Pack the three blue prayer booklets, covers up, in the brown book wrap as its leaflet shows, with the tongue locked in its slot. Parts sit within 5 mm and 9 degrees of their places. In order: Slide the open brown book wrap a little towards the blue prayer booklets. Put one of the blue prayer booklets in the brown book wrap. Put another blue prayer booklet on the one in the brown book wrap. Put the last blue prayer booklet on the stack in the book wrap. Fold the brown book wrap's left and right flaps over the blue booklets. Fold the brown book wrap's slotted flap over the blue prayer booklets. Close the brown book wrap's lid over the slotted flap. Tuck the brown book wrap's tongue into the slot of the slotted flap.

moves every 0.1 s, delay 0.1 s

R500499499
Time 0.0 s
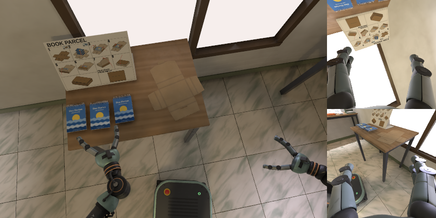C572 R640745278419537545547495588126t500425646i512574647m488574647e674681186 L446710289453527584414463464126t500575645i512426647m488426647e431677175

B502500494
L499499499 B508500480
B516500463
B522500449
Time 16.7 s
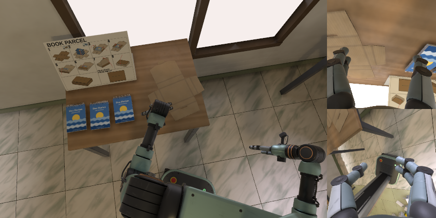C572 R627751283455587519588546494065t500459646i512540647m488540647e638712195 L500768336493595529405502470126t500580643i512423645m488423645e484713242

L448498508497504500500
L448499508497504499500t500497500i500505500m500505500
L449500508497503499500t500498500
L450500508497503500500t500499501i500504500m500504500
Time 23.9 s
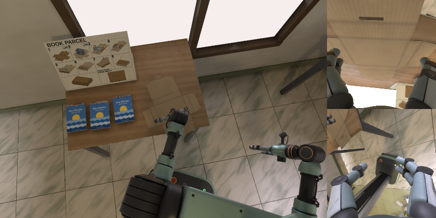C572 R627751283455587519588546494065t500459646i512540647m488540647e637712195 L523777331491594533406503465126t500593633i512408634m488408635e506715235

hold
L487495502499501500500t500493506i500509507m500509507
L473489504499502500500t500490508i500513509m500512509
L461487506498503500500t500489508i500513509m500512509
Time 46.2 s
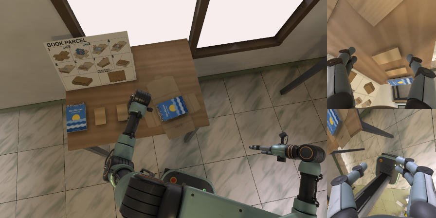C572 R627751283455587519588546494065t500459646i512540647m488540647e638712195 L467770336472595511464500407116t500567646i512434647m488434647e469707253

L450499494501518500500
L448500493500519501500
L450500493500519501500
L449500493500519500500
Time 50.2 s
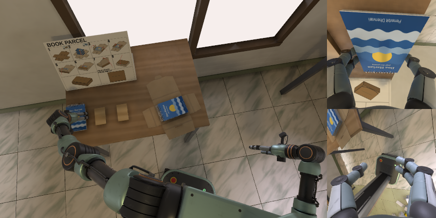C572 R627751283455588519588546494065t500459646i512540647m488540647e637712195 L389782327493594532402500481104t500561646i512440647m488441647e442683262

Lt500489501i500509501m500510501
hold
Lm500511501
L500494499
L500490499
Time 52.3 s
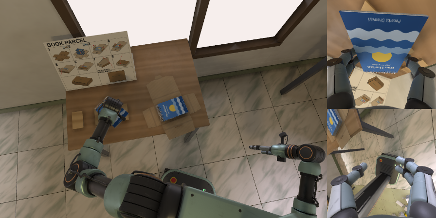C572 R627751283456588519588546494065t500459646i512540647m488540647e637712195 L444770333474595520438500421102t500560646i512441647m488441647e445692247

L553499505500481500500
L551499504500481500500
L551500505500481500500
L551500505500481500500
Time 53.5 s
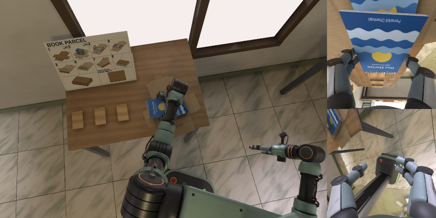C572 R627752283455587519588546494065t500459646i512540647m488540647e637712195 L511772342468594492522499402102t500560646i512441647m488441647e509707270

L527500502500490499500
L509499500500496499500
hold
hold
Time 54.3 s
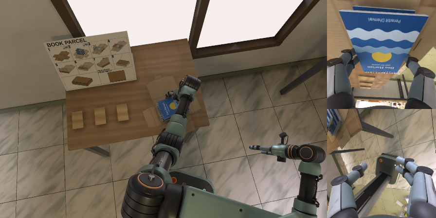C572 R627752283455587519588546494065t500459646i512540647m488540647e637712195 L524772343470594487538500408102t500560646i512441647m488442647e517702276

hold
L499499499
hold
hold
L500507499
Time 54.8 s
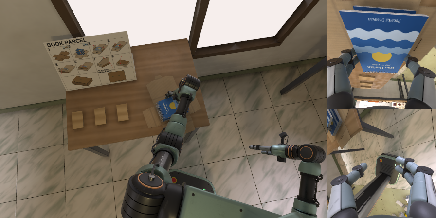C572 R627752283455587519588546494065t500459646i512540647m488540647e637712195 L524772343470594487538500407102t500560646i512441647m488442647e517702276

L499514498499500499500
L499515498
L499511499
L500507499
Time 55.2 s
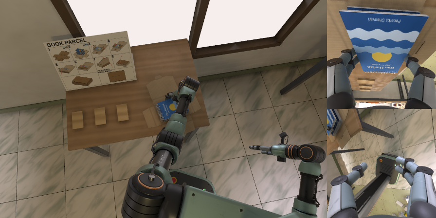C572 R627752283455587519588546494065t500459646i512540647m488540647e637712195 L524777343470595486538498407102t500560646i512441647m488442647e517700278

L500503499
L500501499
hold
hold
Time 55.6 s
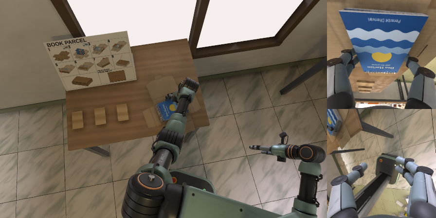C572 R627751283455587519588546494065t500459646i512540647m488540647e637712195 L524780343470595487538499408102t500560646i512441647m488441647e517700279

L499499499t500492500i500506501m500508501
L499496499t500497500i500502500m500503500
L499488499t500501500i500499500m500499500
L500479499t500502500i500498500m500498500
L500472499t500503500i500496500m500497500
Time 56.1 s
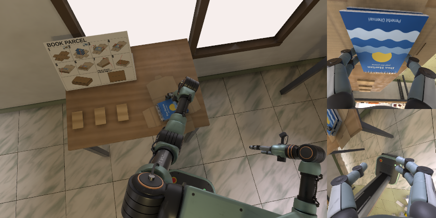C572 R627752283455587519588546494065t500459646i512540647m488540647e637712195 L524777343471595487538499407104t500562646i512440647m488440647e517700278

L499471498t500504500i500496500m500496500
L499482499t500504500i500496500m500495500
Lt500503500
L500499499
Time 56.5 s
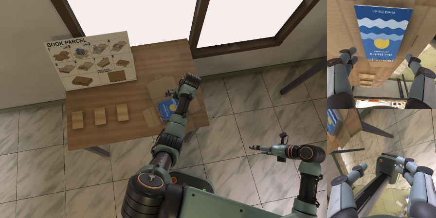C572 R627751283455587519588546494065t500459646i512540647m488540647e637712195 L524767343471595487538499407114t500566646i512436647m488436647e517702276

L500499499i500499500
hold
B502499506
B506498517
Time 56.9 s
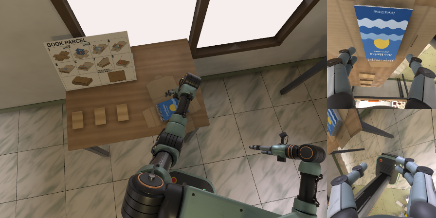C572 R627752283455587519588546494065t500459646i512540647m488540647e637712195 L524767343471595486538499408116t500567646i512434647m488434647e517702276

B511497529
B516496541
B520494551
B523493560
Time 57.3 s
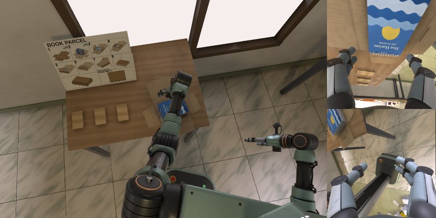C572 R622751295454587514589546503065t500459646i512540647m488540647e640712206 L513767344472595484547499412116t500567646i512434647m488434647e513702277

B525493566
B527494570
B529493575
B529493576
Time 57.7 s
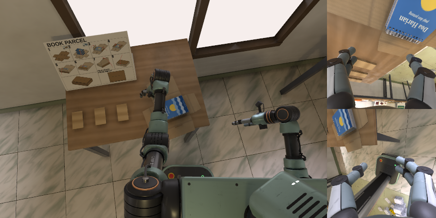C572 R607752318452587504586546521065t500459646i512540647m488540647e643712233 L490767343476595478564499424116t500567646i512434647m488434647e505702277

B529493576
B527493572
B525494565
B523494560
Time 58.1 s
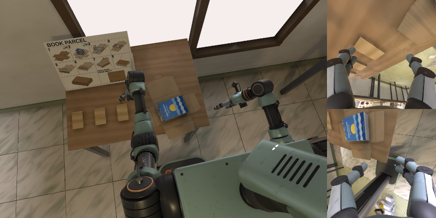C572 R585752339452587493579546540065t500459646i512540647m488540647e639712264 L465768337482595473580498440116t500567646i512434647m488434647e495702276

B519495551
B515496542
B511497531
B507498519
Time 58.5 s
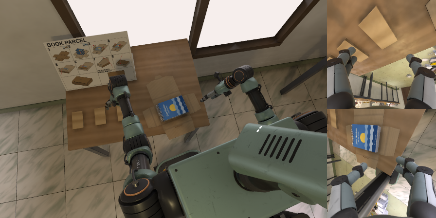C572 R568752349454587486572546551065t500459646i512540647m488540647e633712285 L450767330486595471588498452116t500567646i512434647m488434647e488702273

hold
hold
R500500499 L502499498t500499500 B500500500
R499505501498497500500 L506499498501498497500t500490500i500508500m500509500
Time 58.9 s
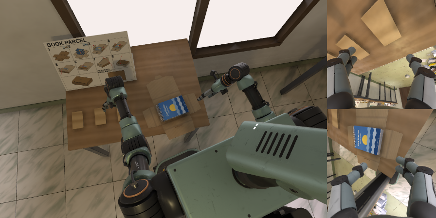C572 R565752350454587485571546553065t500459646i512540647m488540647e631712290 L448767329486595471589499454116t500567646i512434647m488434647e486702272

R498512504497495500500 L512501499502495493500t500488500i500511500m500511500
R497517506496493500500 L519502498502492489500i500510500m500511500
R497518506495492500500 L525502496502490487500t500494500i500510500m500511500
R497519506494492500500 L527501495503489486500t500496500i500510500m500511500
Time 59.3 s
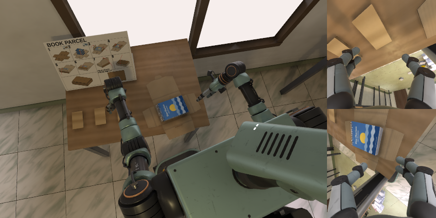C572 R564758352455586477566549556065t500459646i512540647m488540647e626712293 L455768328501596473592489462094t500556646i512445647m488445647e486703271

R498519506495492500500 L527501496503489485500t500495500i500510500m500511500
R497518506495492500500 L527502496503490485500t500494500i500510500m500505500
R497518506495492500500 L527503496503490486500t500492500i500504500m500505500
R497516505496493500500 L526502496503489486500t500492500i500504500m500504500
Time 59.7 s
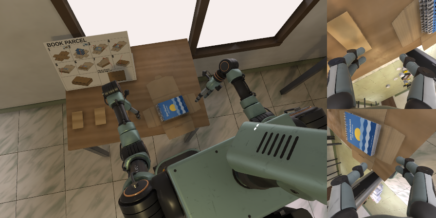C572 R563766355459584463559555559065t500459646i512540647m488540647e618712301 L468769327525595479592470476077t500550646i512456647m488456647e485705267

R498513503497494500500 L526502495503489485500t500500499
R499507501 L527502495504490485500t500490499i500512499m500512499
L526502495503490486500t500498500i500501500m500501500
L523502496502491488500t500494500i500504500m500503500
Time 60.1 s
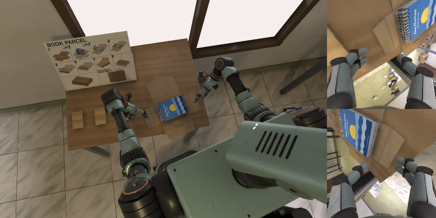C572 R562771356462582457554558561065t500459646i512540647m488540647e612710307 L480771326548587490587451489062t500542645i512463647m488464646e486708261

R500499499500500500500 L517502497502493491500t500501500i500496500m500495500
L509501498
R500499500
hold
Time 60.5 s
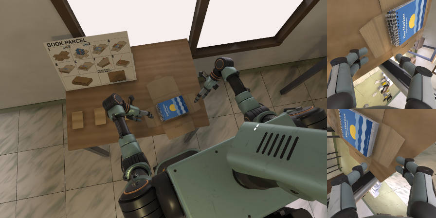C572 R562771356462582457554558561065t500459646i512540647m488540647e612710307 L487771326557582496582443495064t500541645i512461647m488461646e487710257

hold
R498510499 L502509500
R495520498 L505519501
R495517498 L506517502
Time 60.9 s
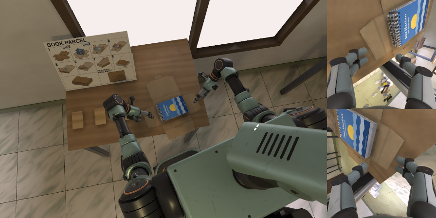C572 R561775356462582457554558561065t500459646i512540647m488540647e611710308 L487774326557582496582443495065t500542645i512460647m488460646e487710257

R496510498 L505510502
R496505497 L505504501
R495502496 L506501501501499500500
R494501496500500500500 L506500501i500499500
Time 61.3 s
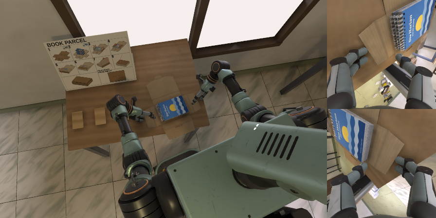C572 R560778356462582457554557561063t500459646i512539646m488539646e609710308 L490778327557582496582443495064t500542645i512461647m488460646e487709259

R494500496i500502500m500502500 L505499501
R495497497i500502500m500503500 L504496501i500499500
R497494498m500502500 L502493500
R502495500500501501500m500501500 L497495498500500499500
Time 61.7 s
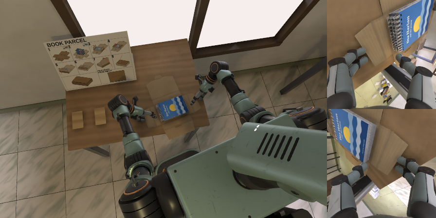C572 R558778355462582458555557561066t500459646i512543646m488541646e608711307 L491777328557582497582443495067t500542645i512457646m488460646e489709259

R506498501m500499500 L494499497500499499500i500503500
R505503500500502500500i500498501 L496503497500498500500
R500505499500503500500i500498500 L500505499501497500500
R496503498500503501500i500499500 L504503501501497500500
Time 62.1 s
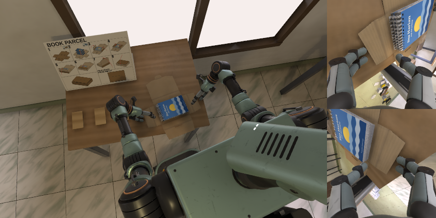C572 R559778356461582459556557560065t500459646i512541647m488541647e609711307 L489778327557582498582443497065t500542645i512459646m488460646e488710258

R494501496502504502500 L506500501503496500500
R497499495507504506500m500501500 L506499498509496500500
R500497494511502511500 L504497496515497499500
R501497494513502513500m500502501 L503496494518498499500
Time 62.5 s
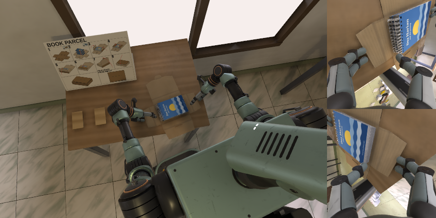C572 R558778355454582467556556561065t500459646i512542646m488539646e612712303 L491778327557582509582443496066t500542645i512457646m488460646e490711253

R502496494514502514500 L502496495520498500500i500503500
R501496494513502513500i500496501 L502496495519498500500i500505500
R500497495513503512500i500495500 L503497496519498500500
R498497495513505512500i500494500 L504498497518495500500i500506500
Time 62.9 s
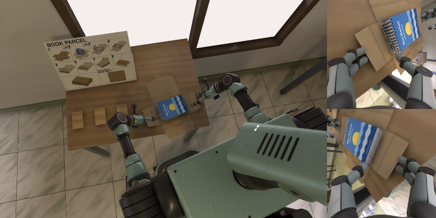C572 R559777353438577485548553570067t500459646i512545647m488541647e623713292 L492777326555576533583447483067t500542645i512456646m488460646e492715238

R497497495513508511500i500493500 L506497499516491501500i500507500
R494497496511512508500i500493500 L507497501513488501500
R492497496509515506500i500492500 L509497502511486501500i500507500
R489495496507517505500i500492500 L510495504508484501500i500508500
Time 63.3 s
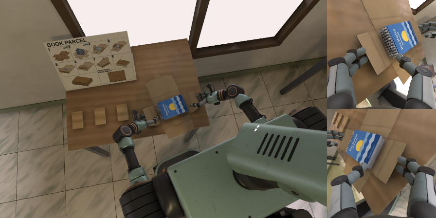C572 R557776352427568508552547572067t500459646i512544646m488541647e630712280 L493775326546568557587453485066t500542645i512457646m488460646e497715225

R488494496504517504500i500491500 L511494505506483500500i500508501
R488491496503515505500 L512491505506484498500i500509501
R489490495503512507500i500490500 L511490504507488497500
R494493496502507506500 L507493502505493498500i500509500
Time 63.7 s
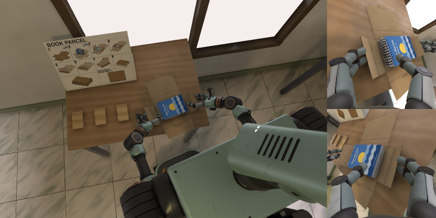C572 R553772352427562530564546561066t500459646i512541647m488541647e628712267 L497772329531561573589454502065t500542645i512459647m488460646e509714217

R498497498
hold
R499500500500500500500 Li500503499
Ri500498500
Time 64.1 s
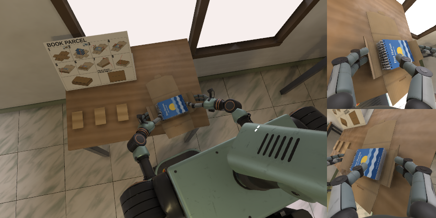C572 R552771351426559534565547559063t500459646i512537647m488541647e627711263 L498771329528559576588453504063t500542645i512463647m488460646e513713216

R499499499 Li500501499
Ri500499500
R497495498499497502500i500501500 L503495500501503497500i500500499
R492487495497493505500 L508488501502506494500i500499500
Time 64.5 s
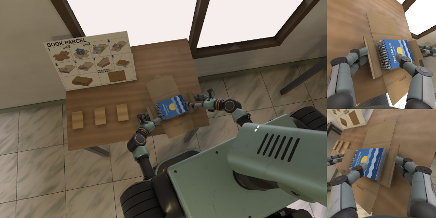C572 R552771351426558534565548559064t500459646i512537647m488541647e627711263 L498770329529558576588452503064t500542645i512462646m488460646e513713216

R486483496493493504500i500501500 L512484503501510494500
R480484501488495500500 L515484505499515495500
R476486504484496497500i500501500 L518487506497518497500
R474491504482496495500i500502500m500498499 L519492507497518498500i500499500
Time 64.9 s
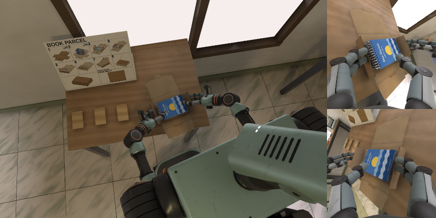C572 R545764350422560519558557557065t500459646i512538647m488542647e624713267 L504764331547556569583446488065t500542645i512461646m488458646e510714219

R473496504482496495500 L519496507497518497500m500502500
R473500504482496495500m500498499 L520500507497519497500
R477504505482497495500 L516504505497519498500i500499500
R483508507483497495500 L510507503497518498500
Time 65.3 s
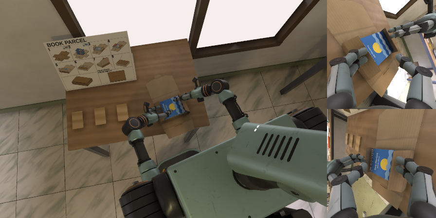C572 R533764352427568497561566543064t500459646i512540647m488540646e610715279 L513764334565556550575442468065t500542645i512461646m488459646e507715231

R490510507483496495500 L505509499500517500500
R496511507483496495500 L500511494505516503500
R501512505487498496500m500501501 L497511490510514505500
R503512502494499498500 L497508489511513506500m500499501
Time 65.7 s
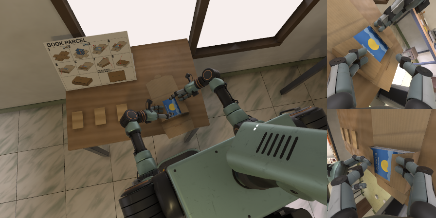C572 R529768354434571476565571529063t500459646i512539647m488539646e601714295 L515768333575557535566445448064t500542645i512460646m488462646e502715241

R504510499m500502501 L499504492508510505500
Ri500506501m500505501 L500502496504505502500m500497501
Ri500509501m500508502
Ri500511501m500511502
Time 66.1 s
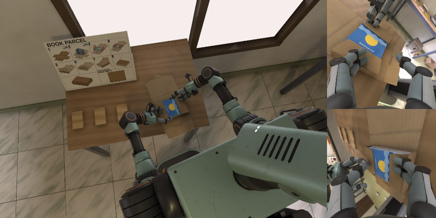C572 R530770355434571473565571528058t500459646i512533646m488533646e600712300 L514770330576557532561455435064t500542645i512460646m488461647e500715241

Ri500513501m500512502 Lm500497500
Ri500514501m500514501
Ri500515501m500515501 Lm500496500
R501506498i500516501m500516501
Ri500517500m500517501 Lt500501500i500498500m500495500
Ri500518500m500518501 L503499494503503502500t500509500i500490500m500485499
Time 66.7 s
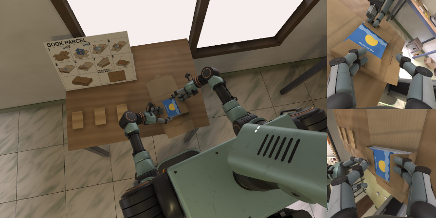C572 R530770355435571473565571527059t500459646i512535646m488535646e600712300 L514770330576557532561455435064t500542645i512460646m488461647e500715241

Ri500519500m500519501 L506497487507509504500t500513500i500486500m500478498
Ri500520500m500519501 L506499485509512505500m500478498
Ri500520500m500520500 L502502488509512505500m500483498
Ri500520500m500520500 L499504491509512505500
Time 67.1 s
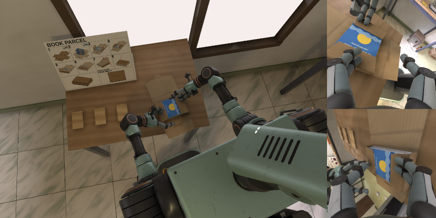C572 R530770355435571473565571527061t500459646i512537646m488536647e600712300 L516769324576559528554466423090t500553645i512447646m488445646e502715238

Ri500521500m500521500 L498505492510512505500t500501500
L498505492510512505500m500494499
Ri500521499m500522499 L498505493509512505500m500497500
Ri500522499 L498504494509512505500m500499500
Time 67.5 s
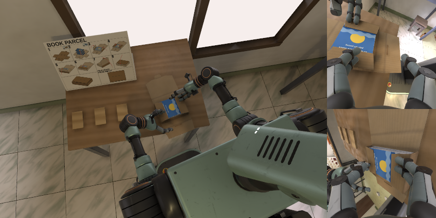C572 R530769355435571473565571527062t500459646i512538647m488538647e600712300 L515771320576561523541483410096t500554645i512446646m488437645e502715237

Rm500522499 L498504494510512506500m500503501
Ri500522499m500522499 L497505493510512506500m500505501
Rm500522499 L498505494509512505500m500507501
Ri500522499m500523499 L497504495509512505500m500508501
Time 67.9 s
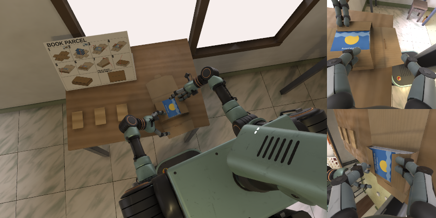C572 R529769355434571474565571527063t500459646i512539646m488539647e600712300 L514773317574564519524501403096t500555645i512446646m488438646e502715237

L497504496509512505500m500508501
Ri500523499 L497505496510512505500m500507501
Rm500524499 L497505496510512506500m500506501
L497505496511510506500m500505501
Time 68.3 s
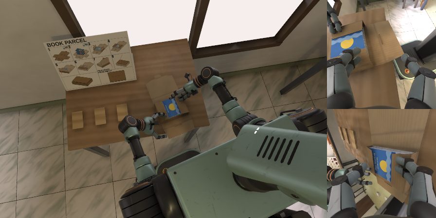C572 R529769355435571474565571527064t500459646i512539646m488539647e600712300 L512775315572567516505517402093t500555646i512446646m488444646e501715236

L499507498515506505500
Ri500523498m500524498 L501509497517503504500
Ri500524498 L502509495517501503500m500503500
Rm500525498 L504508495517499501500
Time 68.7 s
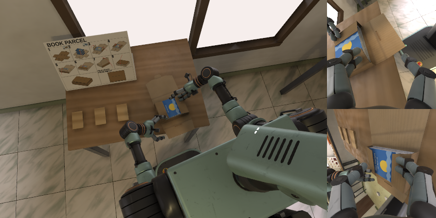C572 R529769355434571473565571527064t500459646i512540646m488540647e600712300 L512779313568568525495539408091t500555646i512446646m488447647e503715231

L505508496516496500500
L506506499511491497500m500501500
L508503502505486494500
Ri500523499 L508500505499485493500
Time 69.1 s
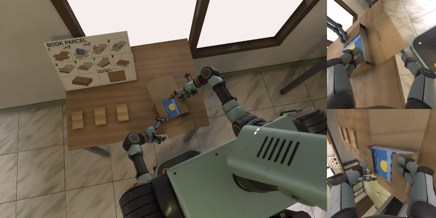C572 R529769355434571474565571527065t500459646i512541646m488540646e600712300 L514781312566560545504557418091t500555645i512446646m488448647e505715221

L507498506495486493500
L504495506490490493500m500500501
L502492505485494494500m500499500
Ri500522499 L501491508483496494500
